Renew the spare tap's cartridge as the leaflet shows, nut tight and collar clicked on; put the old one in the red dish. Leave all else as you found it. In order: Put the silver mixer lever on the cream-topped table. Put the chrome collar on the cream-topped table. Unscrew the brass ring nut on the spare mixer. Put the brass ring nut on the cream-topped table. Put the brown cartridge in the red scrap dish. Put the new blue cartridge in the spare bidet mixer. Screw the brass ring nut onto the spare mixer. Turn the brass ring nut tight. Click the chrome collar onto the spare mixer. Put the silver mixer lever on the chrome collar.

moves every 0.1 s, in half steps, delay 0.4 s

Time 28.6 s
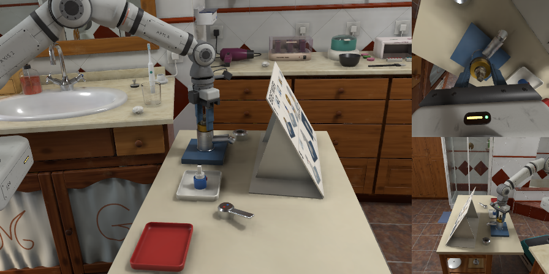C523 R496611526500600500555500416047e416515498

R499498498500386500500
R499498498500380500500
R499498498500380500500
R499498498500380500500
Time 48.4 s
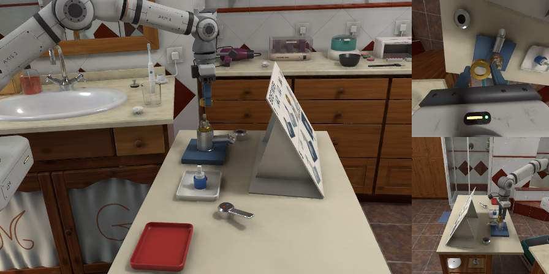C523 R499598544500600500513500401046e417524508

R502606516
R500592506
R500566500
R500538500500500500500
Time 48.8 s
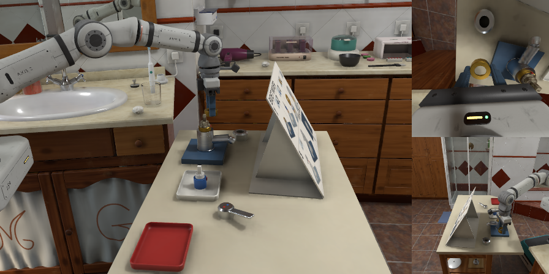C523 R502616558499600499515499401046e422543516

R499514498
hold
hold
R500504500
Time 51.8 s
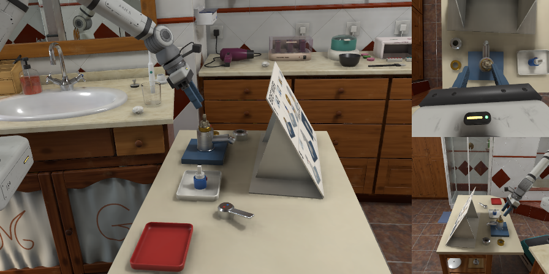C523 R492593528552585495490500400052e391491497

hold
R508520500500500500493
R518542497
R524554496
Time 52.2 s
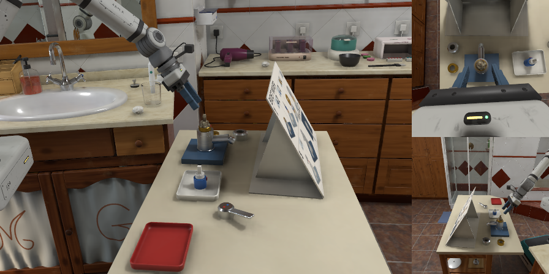C523 R491592526555583494489500401052e391490496

R522548496
R518540497
R514534498
R510522499
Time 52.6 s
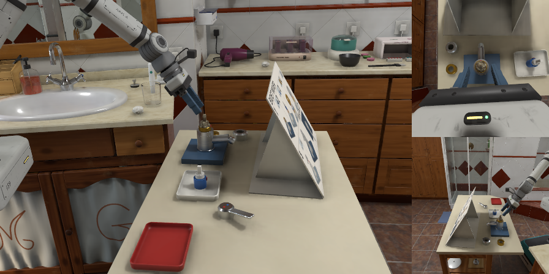C523 R495600525555583494488500401045e395494498

hold
hold
R500498500500500500468
hold
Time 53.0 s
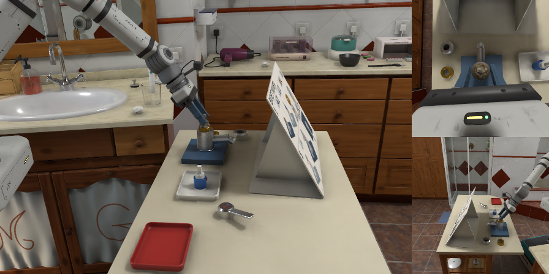C523 R497606525555583494488500401045e400498499

hold
hold
hold
hold
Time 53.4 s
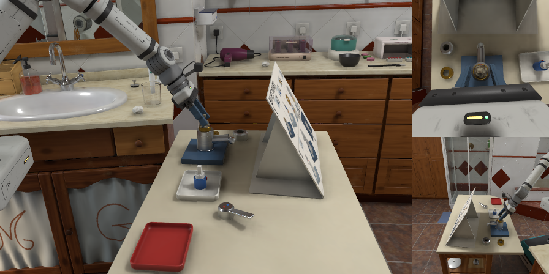C523 R498606525555583494488500401036e400498499

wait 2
R499476498
R499450498
R499430496
R497432490500502500500
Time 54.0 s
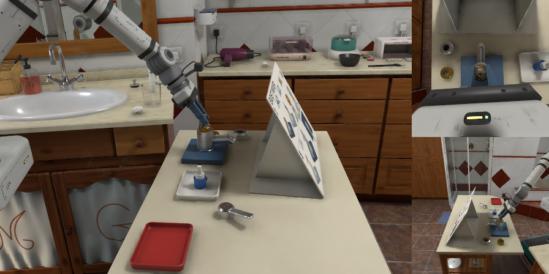C523 R498606525555583494488500401024e400498499

R495446474500506500500
R492464453500510500500
R486490425500514500500
R483510403500518500500
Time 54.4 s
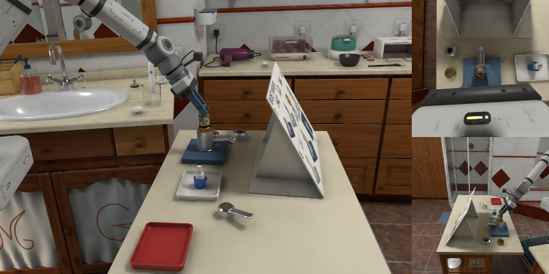C523 R497595524555583494488500401024e395493496

R479524390498522501500
R480524385498524501500
R477524384498526501500
R477524382500526500500
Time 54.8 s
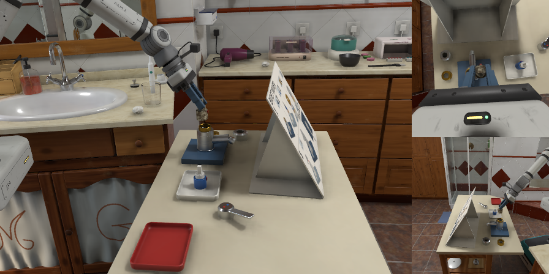C523 R495592511554583489479500402024e392489491

R477524382500526500500
R477526384500526500500
R477526384498526501500
R477526382498528501500
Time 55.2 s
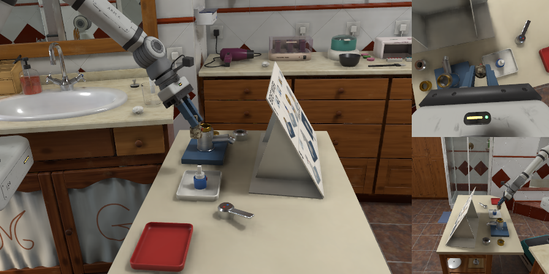C523 R490597484551583478461500408024e392487483

R477524382500528500500
R477526384500528500500
R477524384500528500500
R477526384498528501500
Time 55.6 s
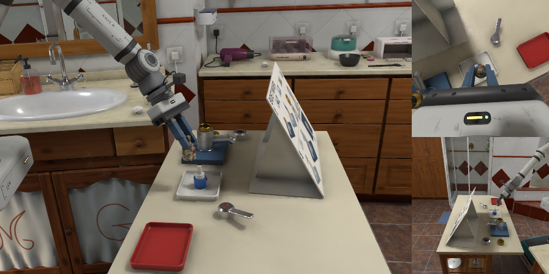C523 R486602464547583470447500415024e393487475

R475526382498528501500
R475524384500528500500
R475524384500528500500
R476524388500526500500
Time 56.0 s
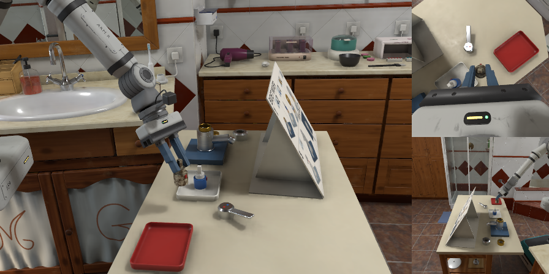C523 R481607440540583462431500427024e396489466

R481520406498522501500
R485514427498518501500
R491506459
hold
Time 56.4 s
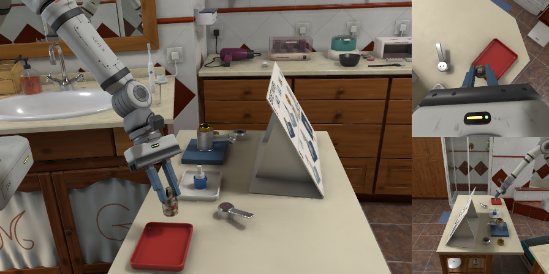C523 R476613417532584455419500442024e399493456

R500500500
hold
hold
R500516500
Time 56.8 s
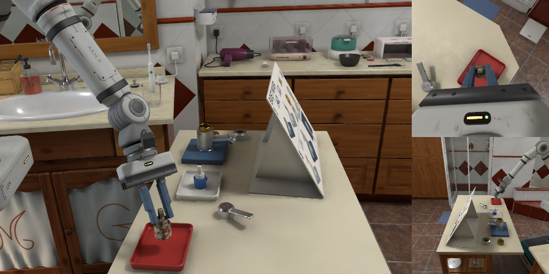C523 R474615407528583452414500449024e400495452

R500532500
R500542500
R500538500
R498526501
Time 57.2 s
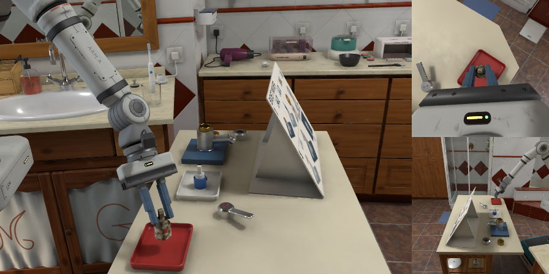C523 R474615407528583452414500448024e401495452

R498518501
hold
hold
hold
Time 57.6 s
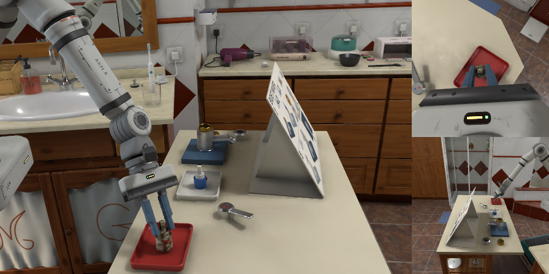C523 R474623407528583452414499448024e405499450

R500500500500500500500
hold
hold
hold
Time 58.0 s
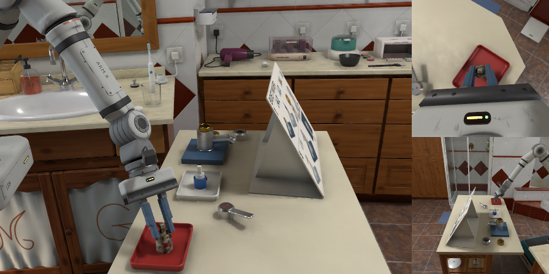C523 R474623407529583452414500448024e405500450

hold
hold
hold
hold
R500500500500500500520
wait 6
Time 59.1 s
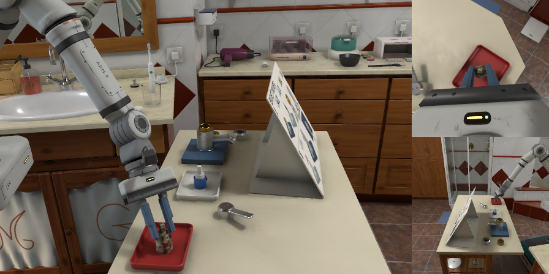C523 R474624407529583452414500448036e405500450

hold
R501474502
R502452506
R503438518500496500500
R507448533500492500509
R514464560500486500500
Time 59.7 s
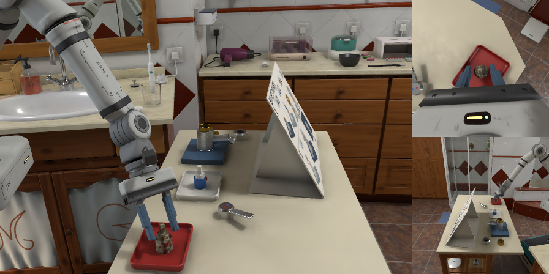C523 R474623407529583452414500448044e404499451

R518480584500482500500
R521490604500476500500
R524496612500474500500
R524498614500472500500
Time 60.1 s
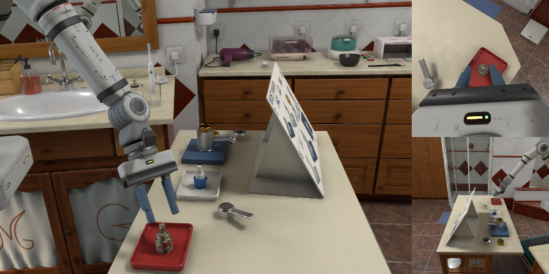C523 R475612412530583453416500445044e399493455

R525498616500472500500
R523498616500472500500
R523498616499474498500
R525498616501474498500
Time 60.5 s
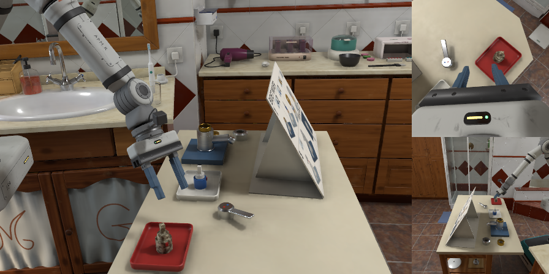C523 R480610436539583459428499430053e398491465

R524498612502474499500
R519496594500478500500
R515496573500482500500
R509498541
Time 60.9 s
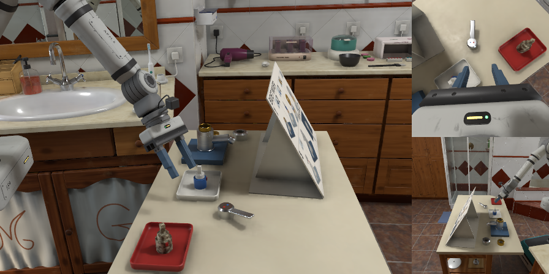C523 R485610456545582466440499420053e398491474

hold
hold
R499500498
hold
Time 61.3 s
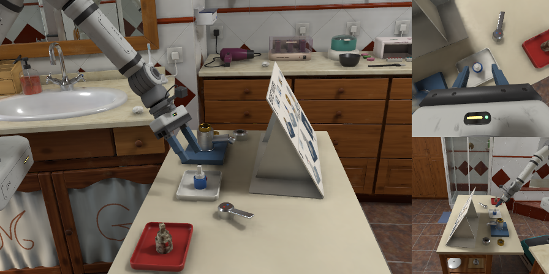C523 R489610474550582473453499412053e398492480

R503512497500500500493
R508532492
R515548488
R518550489
